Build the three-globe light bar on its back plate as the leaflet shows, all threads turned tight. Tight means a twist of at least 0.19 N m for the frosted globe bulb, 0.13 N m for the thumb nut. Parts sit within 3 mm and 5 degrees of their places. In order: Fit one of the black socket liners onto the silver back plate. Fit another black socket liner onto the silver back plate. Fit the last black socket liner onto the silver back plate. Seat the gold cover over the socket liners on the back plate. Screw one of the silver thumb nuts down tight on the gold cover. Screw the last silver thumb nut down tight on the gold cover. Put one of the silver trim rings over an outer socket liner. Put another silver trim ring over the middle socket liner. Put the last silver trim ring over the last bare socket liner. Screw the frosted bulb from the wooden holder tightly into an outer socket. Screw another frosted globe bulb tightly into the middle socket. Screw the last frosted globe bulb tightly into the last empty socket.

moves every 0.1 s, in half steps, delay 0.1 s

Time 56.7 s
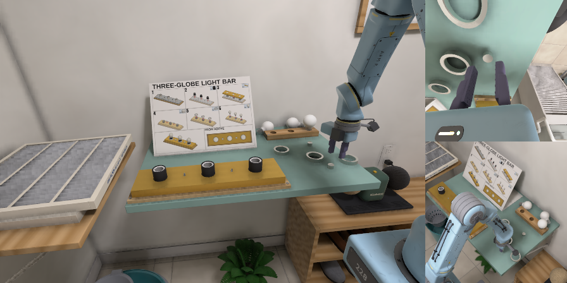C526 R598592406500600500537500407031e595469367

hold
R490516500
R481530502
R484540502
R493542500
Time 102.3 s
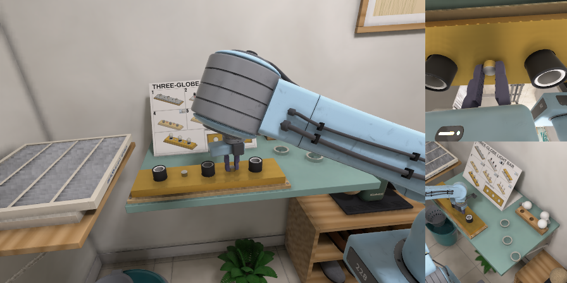C526 R512593399501600499597499523018e505515322

R500500500500500500510
R500500500500500500508
hold
hold
R498500501500496500500
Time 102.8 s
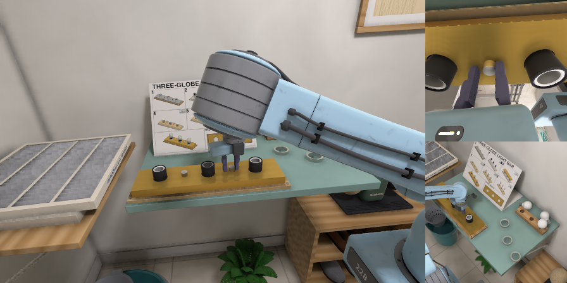C526 R512593399501600499597499523026e505515322

R498502504501462502500
R497502510501418502500
R496500511500392500500
R494500509500384500500
R491500504501382502500
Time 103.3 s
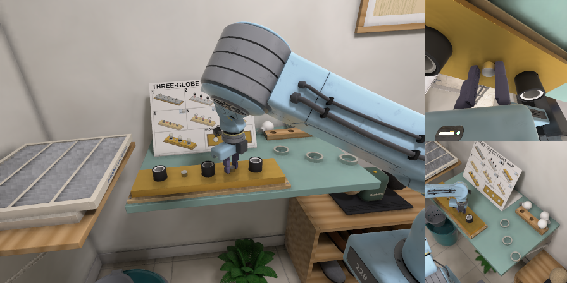C526 R511593401501600500564500577026e509508326

R490500503501382502500
R488498501500384500500
R487498500500384500500
R489500496500382500500
R490500493502382499500
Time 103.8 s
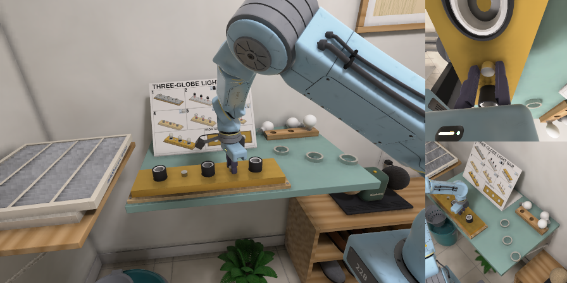C526 R508593401500600500449500586026e521493336

R491500492500384500500
R494500489500384500500
R497500490500384500500
R500500487500384500500
R503500488500384500500
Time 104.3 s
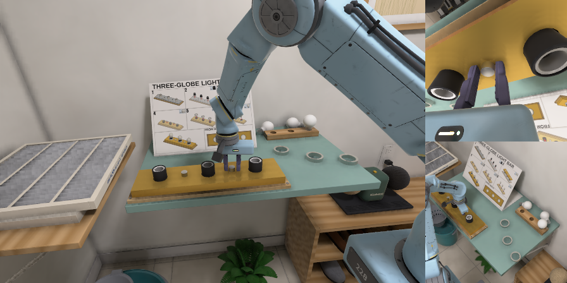C526 R506593399500600500400500502026e529487343

R504500489500384500500
R507500490500382500500
R508498491501384502500
R511500492501382502500
R512500496500384500500
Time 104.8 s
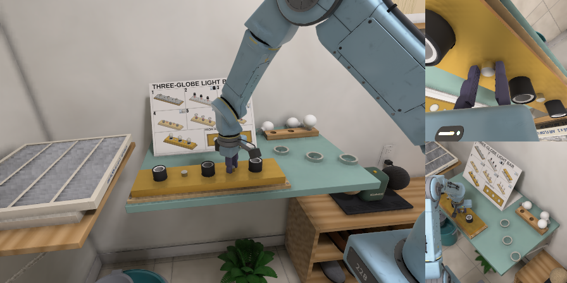C526 R508593396499600500455500411026e539481351

R514500499500382500500
R514500502500384500500
R512500503500382500500
R510500507500384500500
R509500508500384500500e530502533
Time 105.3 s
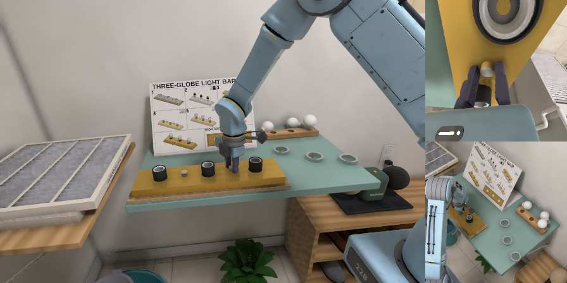C526 R511593396500600500569500428026e552480363

R508500511498382501500e530506533
R504500512498384501500e531508534
R502500513500386500500
R499502508500420500500
R494502502500468500474
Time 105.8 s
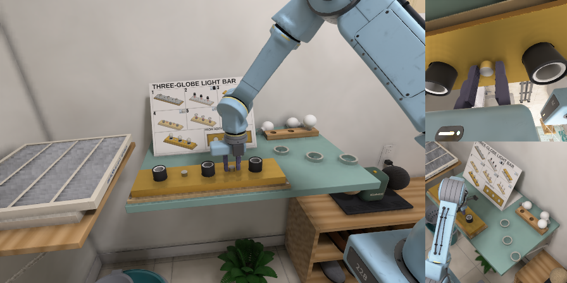C526 R512593399501600500599499516026e558481370

R494500499500494500500
hold
hold
hold
R503500498500538500500
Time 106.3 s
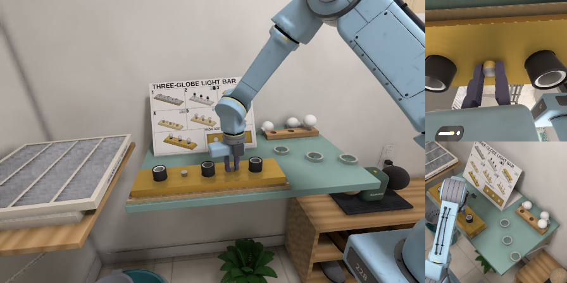C526 R511593399500600500597500524018e559482371

R502500493500586500500
R503500490500612500500
R500500490500620500500
R498500491500622500500
R497500492499620498500
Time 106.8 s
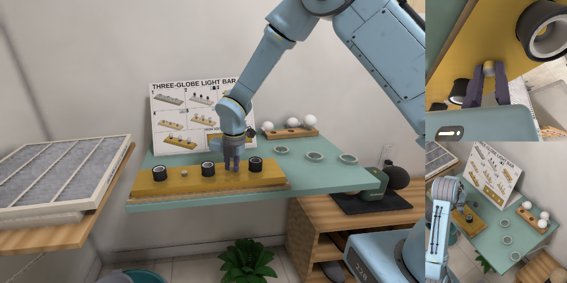C526 R511593397500600500581500442018e553480365

R495500494499620498500
R492500496499620498500
R493500498499622498500
R493500500499620498500
R491500502499618498500
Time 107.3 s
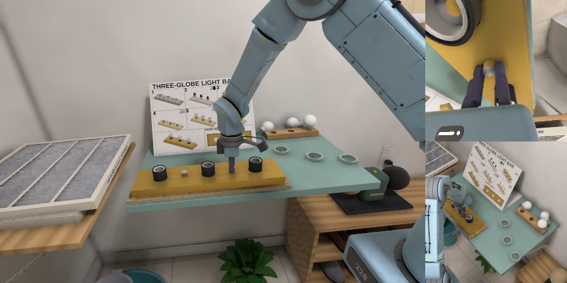C526 R509594396499600500482500402018e544480356

R492500503499618498500
R494500505500618500500
R495500506500620500500
R496500508499618498500
R499500508499616498500e457526463
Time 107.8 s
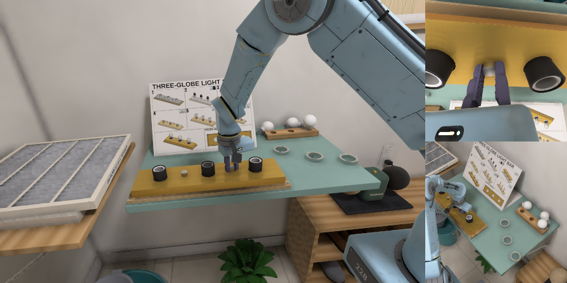C526 R507594398499600500403499474018e534484347

R500500510500618500500
R502500509500618500500
R503500508500618500500
R505500506499616498500
R506500505499616498500
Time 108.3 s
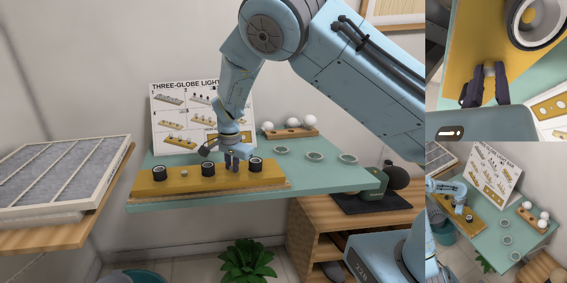C526 R508594400500600501435500576018e523491338

R508500504500618500500
R507500502500618500500
R508500501500618500500
R507500500500618500500
R508498497500618500500
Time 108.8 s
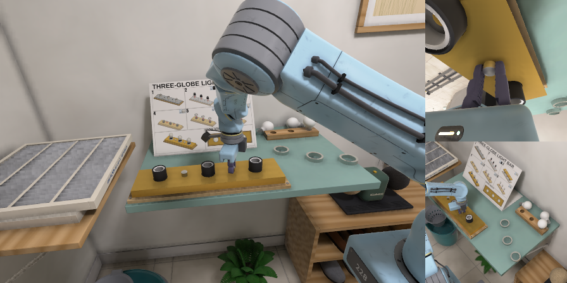C526 R511594400501600500550500587018e511504328

R506498495500618500500
R504498495500614500500
R502498496500582500500
R500498500501536502500
hold
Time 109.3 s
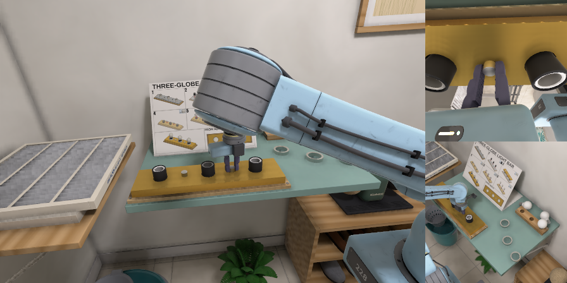C526 R512594399500600499598500522018e505514322

hold
R500500500500500500500
hold
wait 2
R500500500500500500500
hold
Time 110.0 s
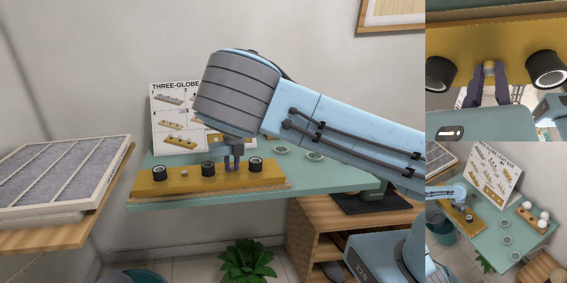C526 R512594399500600500598500521018e505515322

hold
hold
R500500500500498500510
R500500500500498500508
hold
hold
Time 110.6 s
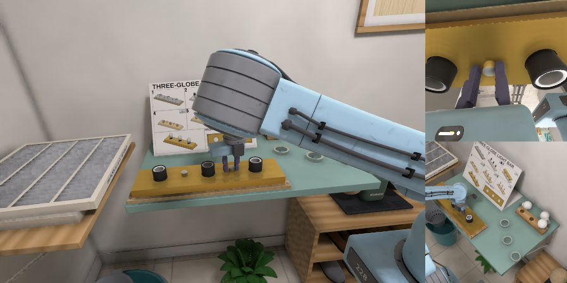C526 R512594399500600500598500520026e505515322

R500500500500496500500
R501500504500462500500
R502500509499422498500
R498500511500400500500
R494500509500390500500
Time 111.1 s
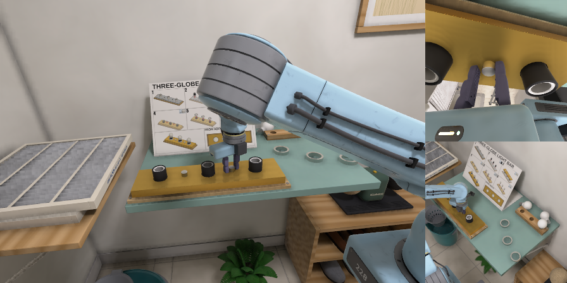C526 R511594401500600500577500564026e509508326

R492500506502384499500
R489500506502382499500
R490500503500384500500
R487500500500384500500
R488498497500384500500
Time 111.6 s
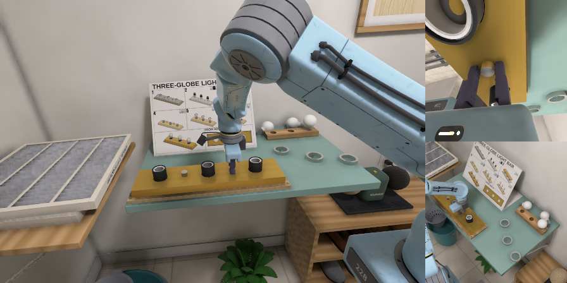C526 R509594402500600501487499599026e516498333

R490498493500384500500
R491500492500382500500
R494500489500382500500
R496500488500384500500
R498500487500384500500
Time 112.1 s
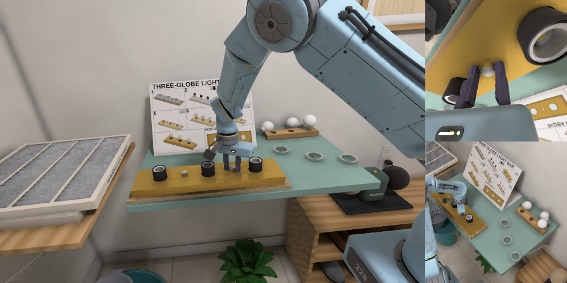C526 R506594400500600500405500531026e527489341

R500500487500384500500
R505500486500384500500
R507500490500384500500
R508500491500384500500
R511500492500382500500
